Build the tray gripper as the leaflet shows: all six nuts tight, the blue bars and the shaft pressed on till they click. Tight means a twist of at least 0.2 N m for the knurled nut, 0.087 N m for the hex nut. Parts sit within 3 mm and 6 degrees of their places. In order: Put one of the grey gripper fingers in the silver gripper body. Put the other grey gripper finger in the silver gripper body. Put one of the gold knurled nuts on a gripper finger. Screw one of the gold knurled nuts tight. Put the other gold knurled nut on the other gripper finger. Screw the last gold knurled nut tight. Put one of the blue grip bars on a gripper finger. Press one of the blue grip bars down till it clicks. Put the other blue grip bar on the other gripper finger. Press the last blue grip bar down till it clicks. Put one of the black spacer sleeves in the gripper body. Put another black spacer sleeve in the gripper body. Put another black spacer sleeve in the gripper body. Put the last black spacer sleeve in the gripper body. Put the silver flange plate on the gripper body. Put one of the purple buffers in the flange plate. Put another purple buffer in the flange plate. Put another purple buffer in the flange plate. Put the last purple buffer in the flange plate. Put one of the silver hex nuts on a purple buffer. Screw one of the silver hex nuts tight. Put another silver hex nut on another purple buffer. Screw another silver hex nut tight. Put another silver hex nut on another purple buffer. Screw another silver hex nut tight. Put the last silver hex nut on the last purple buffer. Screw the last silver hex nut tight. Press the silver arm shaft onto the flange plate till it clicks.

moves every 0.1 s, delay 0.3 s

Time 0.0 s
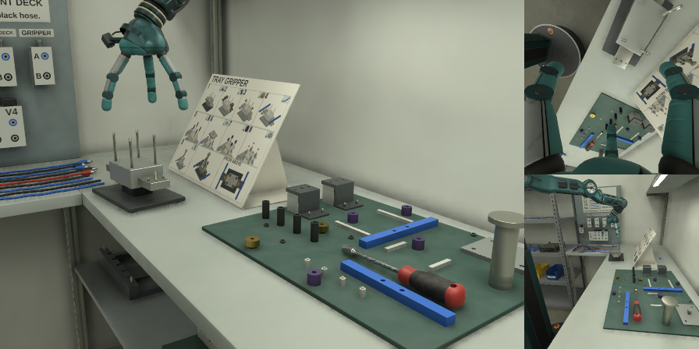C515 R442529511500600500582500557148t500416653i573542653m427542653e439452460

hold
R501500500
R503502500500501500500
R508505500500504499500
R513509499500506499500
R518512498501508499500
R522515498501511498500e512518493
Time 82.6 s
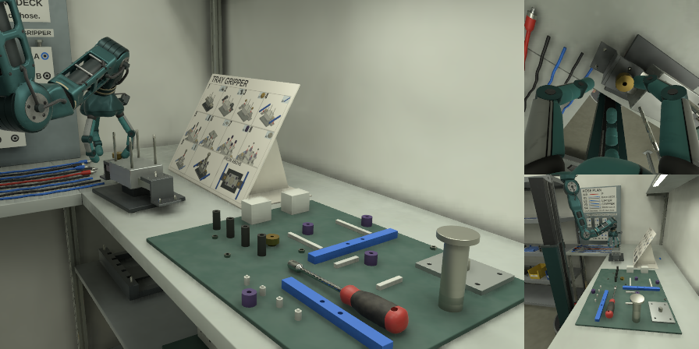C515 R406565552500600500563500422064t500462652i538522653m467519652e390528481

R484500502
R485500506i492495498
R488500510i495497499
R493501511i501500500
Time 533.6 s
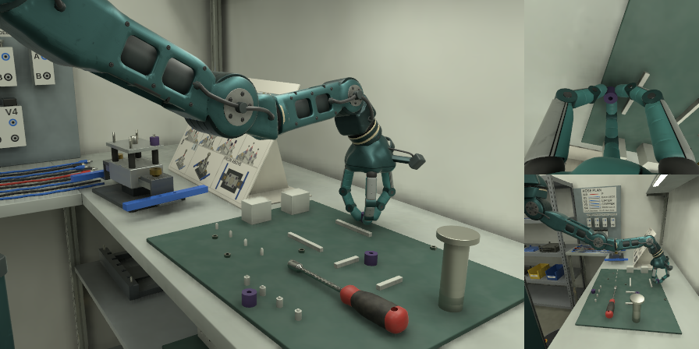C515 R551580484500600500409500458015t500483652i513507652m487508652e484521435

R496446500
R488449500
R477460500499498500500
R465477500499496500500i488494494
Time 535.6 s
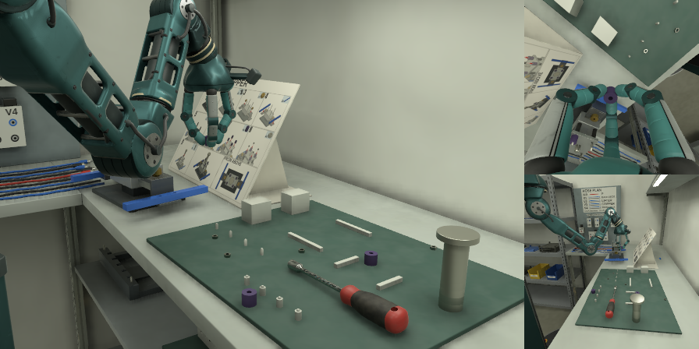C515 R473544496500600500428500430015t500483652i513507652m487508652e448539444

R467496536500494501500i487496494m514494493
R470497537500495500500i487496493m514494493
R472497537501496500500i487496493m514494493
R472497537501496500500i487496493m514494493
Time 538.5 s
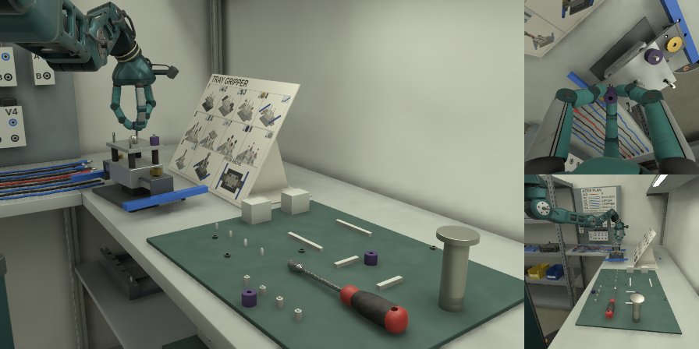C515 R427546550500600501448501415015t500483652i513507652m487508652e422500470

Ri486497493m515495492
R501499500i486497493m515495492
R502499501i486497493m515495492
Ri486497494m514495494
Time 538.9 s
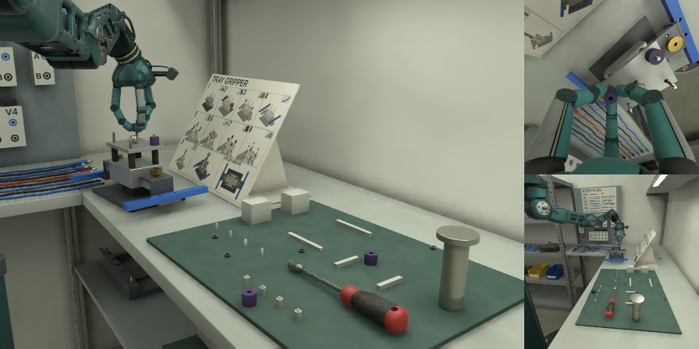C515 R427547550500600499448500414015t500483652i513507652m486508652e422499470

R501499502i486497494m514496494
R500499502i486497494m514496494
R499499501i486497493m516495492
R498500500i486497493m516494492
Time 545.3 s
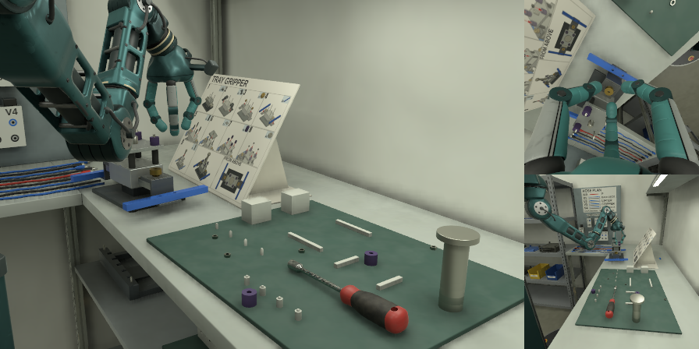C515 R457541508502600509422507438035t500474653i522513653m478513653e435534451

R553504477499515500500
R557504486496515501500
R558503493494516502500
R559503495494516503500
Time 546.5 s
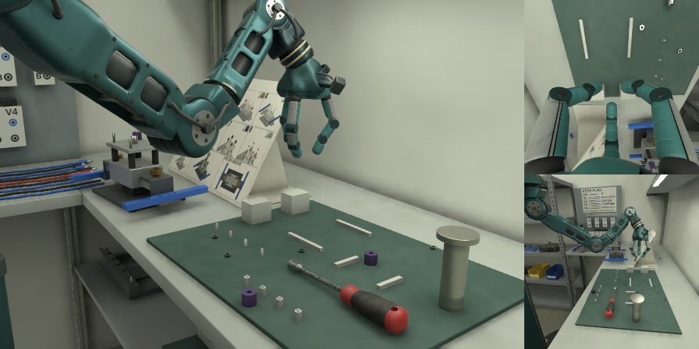C515 R522547481500600500400500498035t500474653i522513653m478513653e470530441

R523521451500515499500
R524521451500515500500
R523520453499515500500
R521520456499514500500
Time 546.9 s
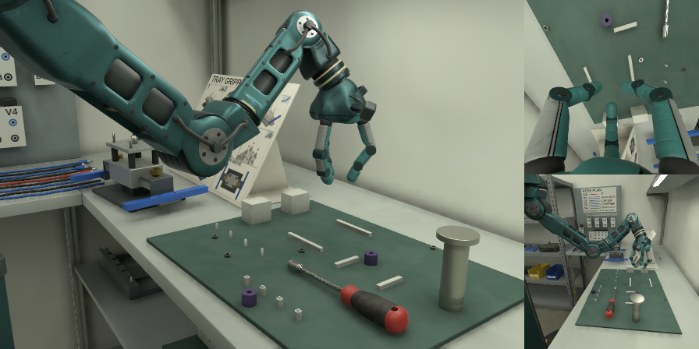C515 R534556462500600500402500520035t500474653i522513653m478513653e475534431

R515521469500510500500
R508520483500505499500
R503513494
hold
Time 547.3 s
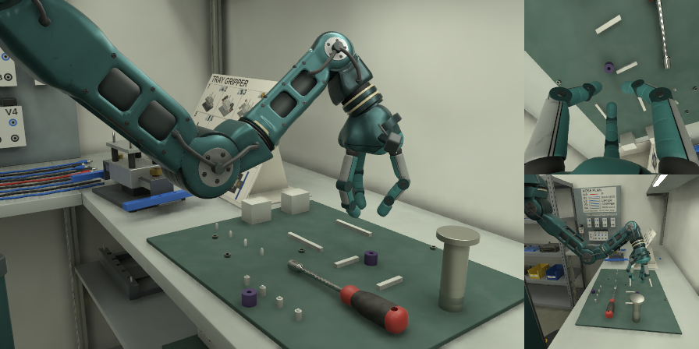C515 R543564443500600500408500540035t500474653i522513653m478513653e478539421

hold
hold
hold
R500510500
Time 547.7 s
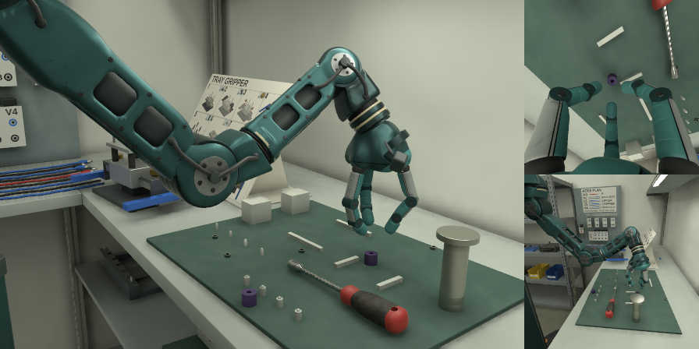C515 R544569441500600500409500542035t500474653i522513653m478513653e478541417

R499520500
R499527500500501501500
R500527500
R500523499
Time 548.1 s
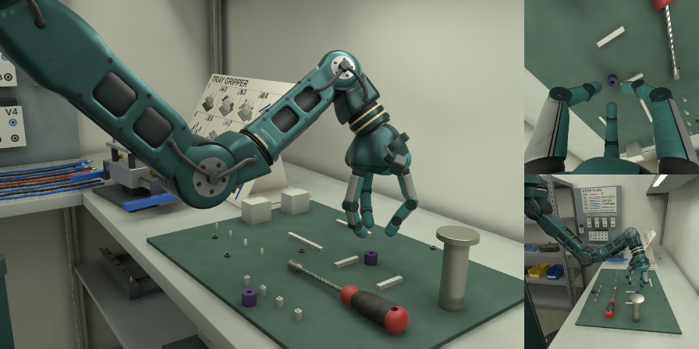C515 R544571440500600500409500542035t500474653i522513653m478513653e477541417

R499516499
R500508500
hold
hold
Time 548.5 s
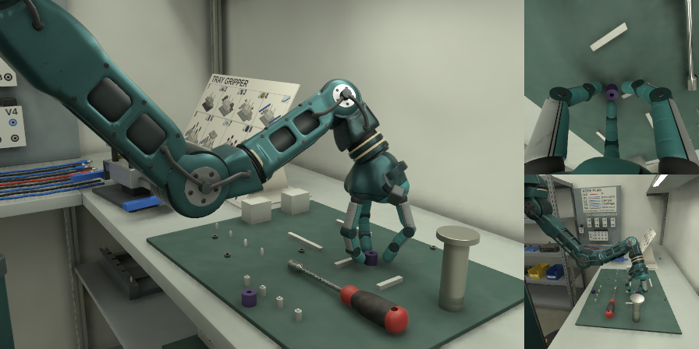C515 R544581440499600500410500543035t500474653i522513653m478513653e475544416

Rt500504500i497498500m503498500
Rt500506500i495497500m505497500
hold
Rt500506500i495497500m505497500
Rt500506500i495497500m505497500
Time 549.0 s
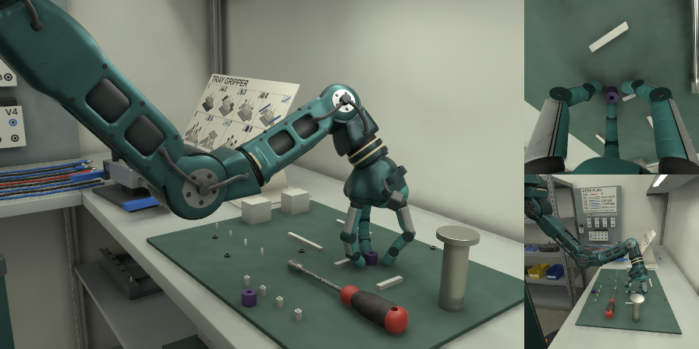C515 R544582440500600500410500543034t500475653i522513653m479512653e474544415

Rt500506500i495497500m505497500
Rt500506500i495497500m505497500
R500500500t500503498i495497497m504497497
R500497500t500507496i490494494m510494494
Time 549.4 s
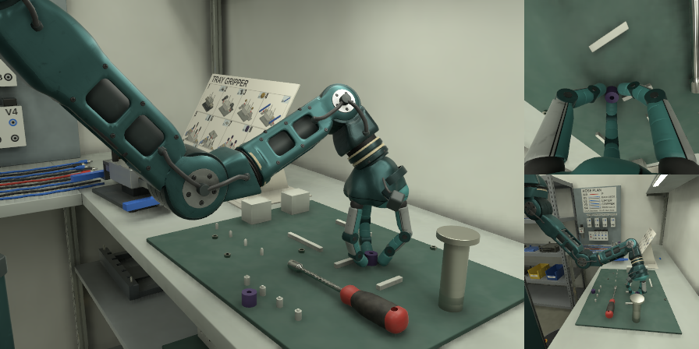C515 R544582440500600500410500543020t500482653i516509653m484509653e474544415

R500491500t500511494i486492491m515492491
R500484501t500511494i486492492
R500480500
R500481500
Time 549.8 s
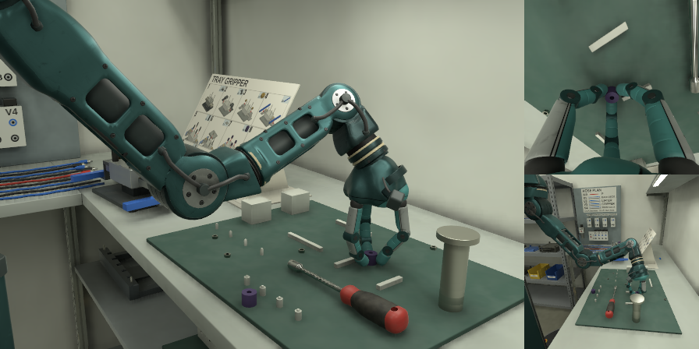C515 R544582440499600500410500543016t500484653i514508653m486508653e474544415

R500484500
R500491500i487493493
hold
hold
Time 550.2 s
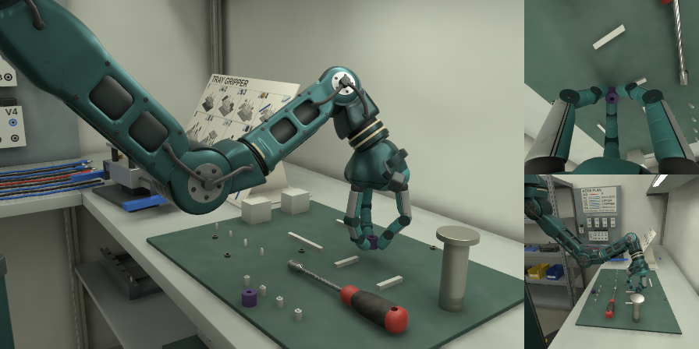C515 R544575440500600500410500543015t500485652i514508652m486508653e476543416

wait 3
Re498497499
Re497494498
R500501500e496492498
Re496492498
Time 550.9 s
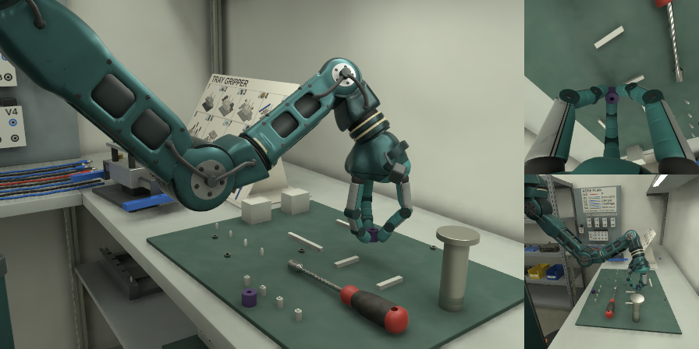C515 R544573440500600500410500543015t500485652i514508652m486508653e477542417

Re496490497
Ri487493493m515491491e496488497
Re495487497
Re495486497
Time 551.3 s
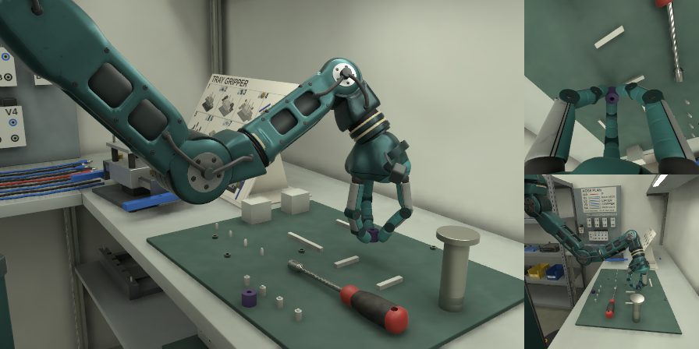C515 R544573440499600500410500543015t500485652i514508652m486508653e476539416

Re495484497
Re495483497
Re496482497
Re496482498
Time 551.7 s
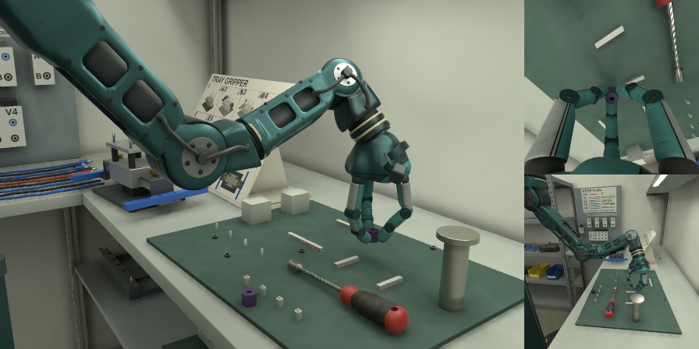C515 R544573440500600500410500543015t500485652i514508652m486508652e474533415

Re497482498
Re497482498
Ri487494493e497481498
Ri486494493e498480499
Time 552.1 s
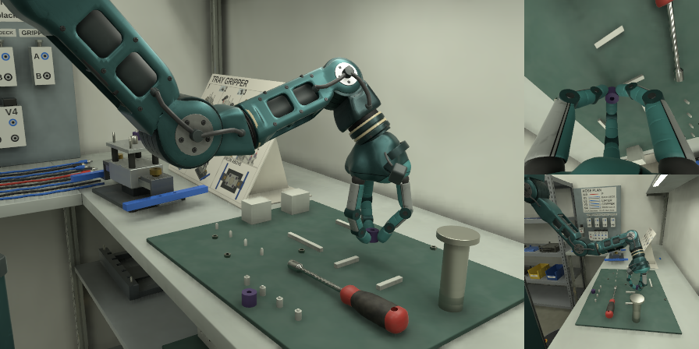C515 R544573440499600500410500543015t500485652i514508652m486508652e473526414

Rt500510496i486494493e499480499
Ri486494493e499480499
Ri486494493e500480500
Ri486494493e500479500
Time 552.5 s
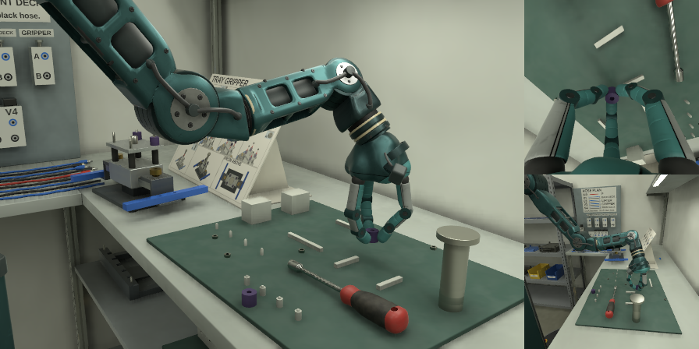C515 R544573440499600500410499543015t500485652i514508652m486508652e472518414

Ri486494493e501478501
R500499500i486494493e501479501
Ri486494493e501484501
Ri486494493e501489500
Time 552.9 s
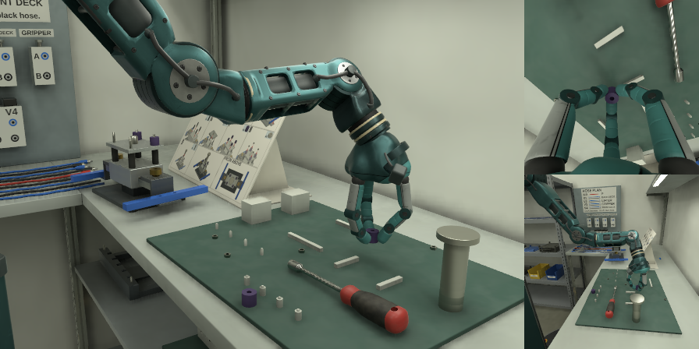C515 R544573440499600500410500543015t500485652i514508652m486508652e472509414

R500499500i486494493
Ri486494493e500495500
Ri486494493
Ri486494493
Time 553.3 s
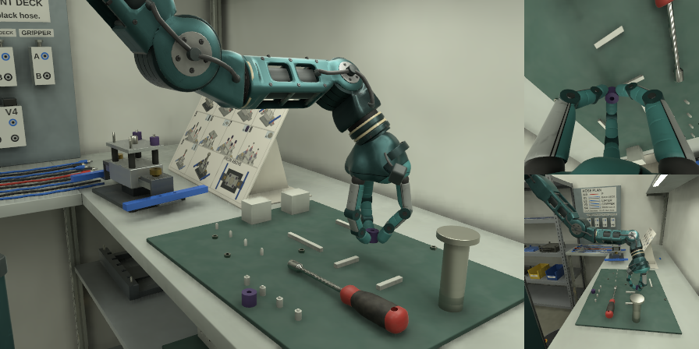C515 R544573440499600500410500543015t500485652i514508652m486508652e473502414

Ri486494493
Ri486494493
Ri486494493
R499499501i486494493
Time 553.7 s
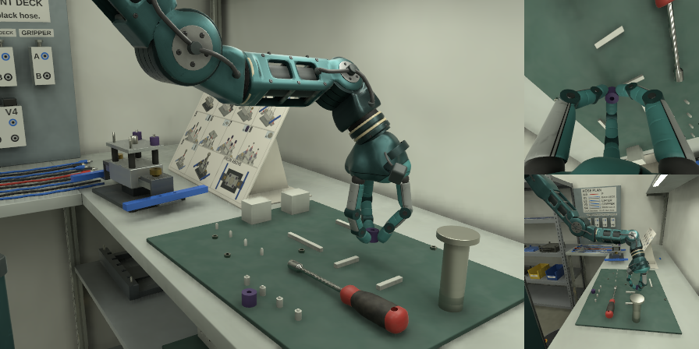C515 R544573440500600500410500543015t500485652i514508652m486508652e473501415

R498492503500499500500i486494493
R496483506500498500500i486495493
R488479518500495500500i486495493
R478481533500491500500i486495493
R472483544500488500500i486495493
R470484547500487500500i486495493
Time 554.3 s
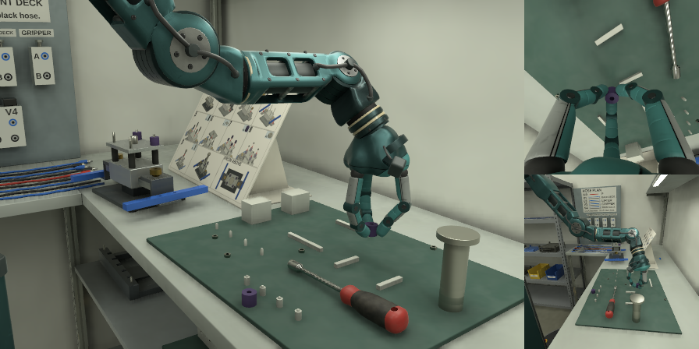C515 R543569442500600500409500541015t500485652i514508652m486508652e472501414

R470484547500488500500t499510495i486495493
R470484547500488500500i486495493
R467484544501487501500i486495493
R463484540501486501500i486495493
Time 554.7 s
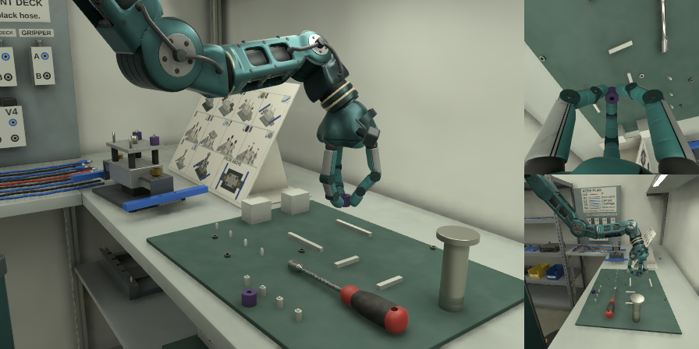C515 R533562458500600500404500527015t500485652i514508652m486508652e466503420

R457484534500486500500i486495493
R452484528500487500500t499510495i486495493
R448485520500487501500t499510495i486495493
R446486514500487501500t499510495i486495493
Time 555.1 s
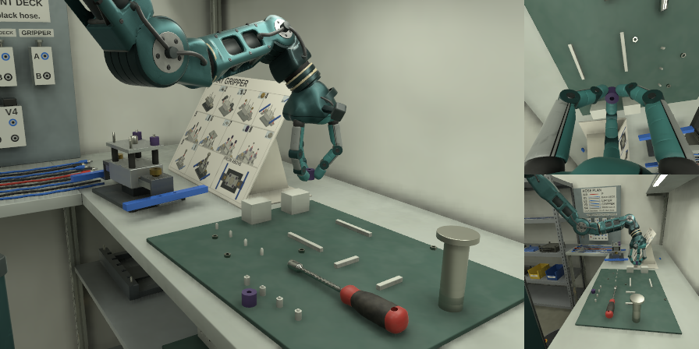C515 R520555476500600500400500509015t500485652i514508652m486508652e460502427

R445487510500487501500t499510495i486495493
R445487510500487500500t499510495i486495493
R446488512500488500500t499509495i486495493
R447489515500488501500i487495493
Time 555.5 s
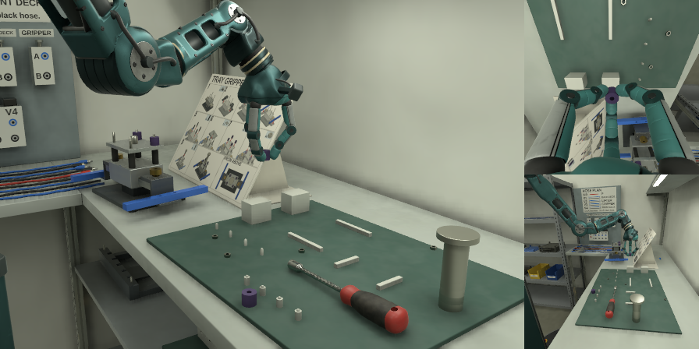C515 R499549486500600500401500490015t500485652i514508652m486508652e450506427

R451491518500488501500t499509496i487496494
R454492522500488501500t499509496i487496494
R457494525500489501500t499509496i487496494
R460495527500490501500t499509496i487496494
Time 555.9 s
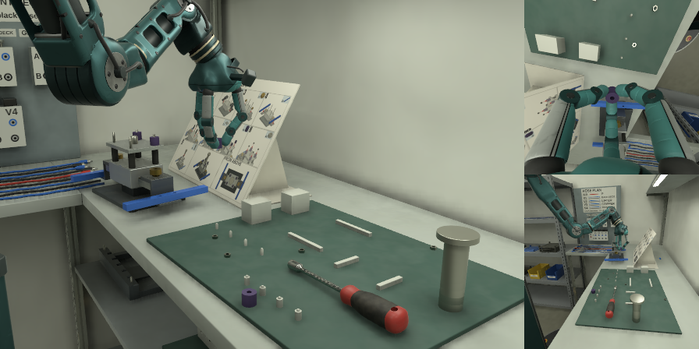C515 R476544491501600500404501472015t500486652i513508652m486508652e440509426

R462496529500490500500t499509496i487496494
R463497530500490500500t499509496i487496494
R463497530500490501500t499509496i487496494
R463497530500491501500t499509496i487496494
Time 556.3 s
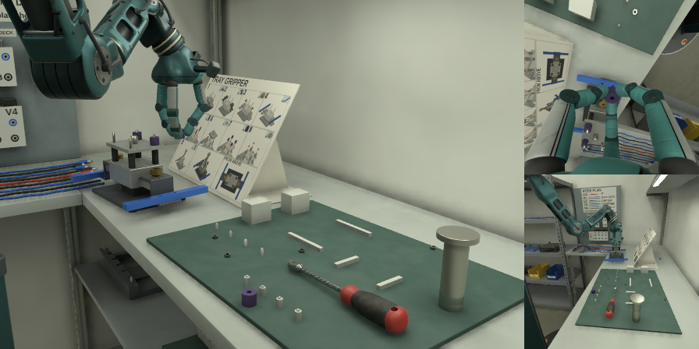C515 R458541501500600500410500457015t500486652i513508652m486508652e433507432

R463497530501490500500t499509496i487496494
R464497529501490500500t499509496i487496494
R469497524501492500500t499509496i487497494
R476497519501494501500t499509496i487497494
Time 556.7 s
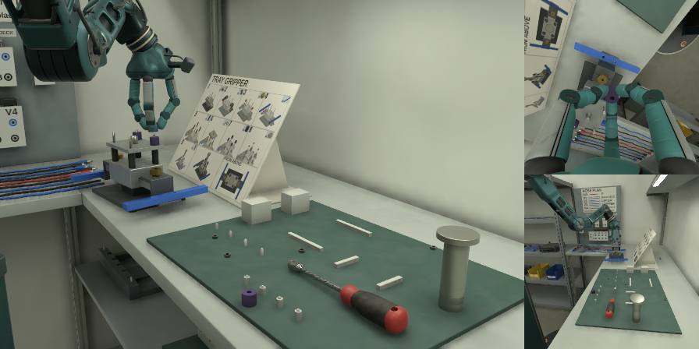C515 R443540513500600500417500445015t500486652i513508652m486508652e427501440

R487499511500496501500t499509496i487497494
Rt499509496i487497494m516490491
Rt499509496i487497495m516490491
R501499500501500500500t499509496i487497495m516490491
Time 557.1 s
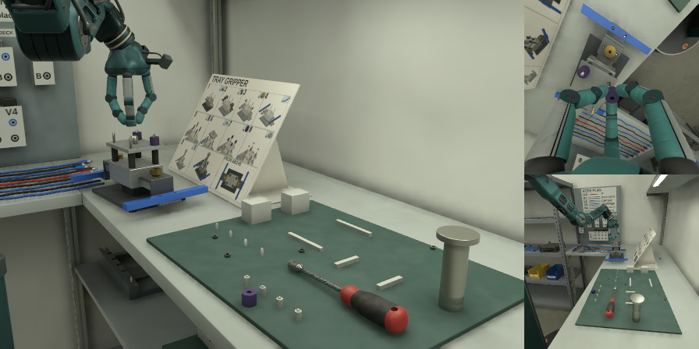C515 R430539524500600500424500435015t500486652i513508652m486508652e422494447

R500500500t499509496i487497495m516490491
R500506500t499509496i487497494m516490491
R501513500t499509496i487497494m516490491
R502516500t499509496i487497494
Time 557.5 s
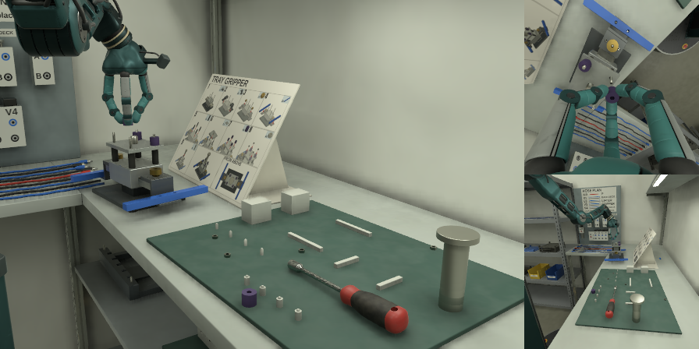C515 R429539525500600500425500434015t500486652i514508652m486508653e421493448

R502514501t499508496i487497494
R501512500t499508496i487497494
R500509500t499508496i487497494
R500505500t499508496i487497494
